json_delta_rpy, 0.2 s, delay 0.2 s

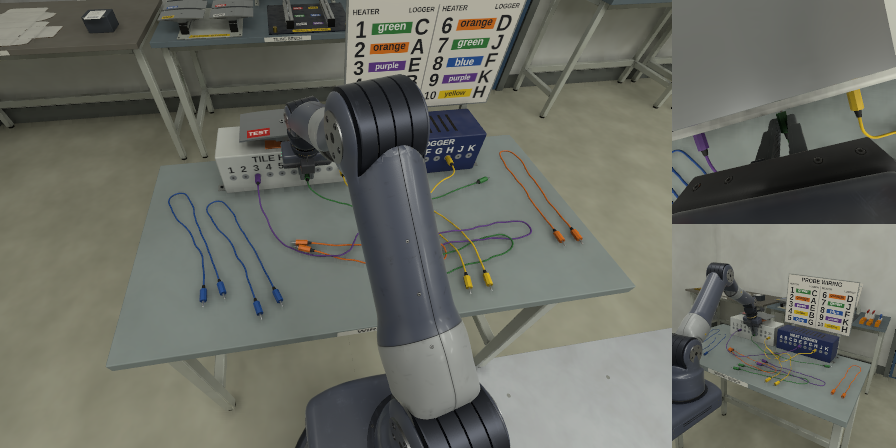R 674 131 65, 31 0 -95, 1 -100 0, 13. Base. Head -9 50. Camera 16 161 648, 63 -11 -77, -15 -99 1

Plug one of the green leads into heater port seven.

{"arm": {"position": {"x": 2.7, "y": 0.0, "z": -0.1}, "grip": 0.00}}
